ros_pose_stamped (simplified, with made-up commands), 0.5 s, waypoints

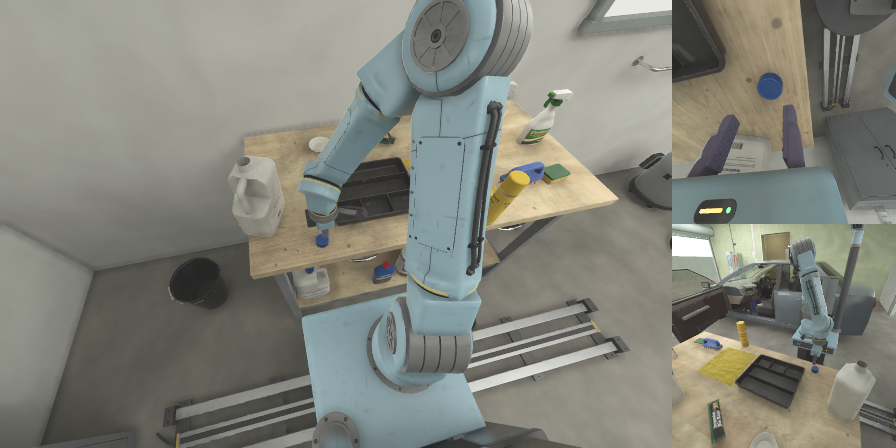R 371 114 92, 0 0 -100, -100 1 0, 54. Base. Camera 9 168 679, 54 -13 -83, -23 -97 0
pose: {position: {x: 0.3706, y: 0.1140, z: 0.0916}, orientation: {x: -0.702, y: 0.712, z: -0.002, w: 0.001}}
gripper: {position: 0.0537}
base: {forward: 0.0000, left: 0.0000, turn_left: 0.000}

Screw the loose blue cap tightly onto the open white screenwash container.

pose: {position: {x: 0.3682, y: 0.1137, z: 0.0300}, orientation: {x: -0.702, y: 0.712, z: -0.001, w: 0.001}}
base: {forward: 0.0000, left: -0.0002, turn_left: 0.000}
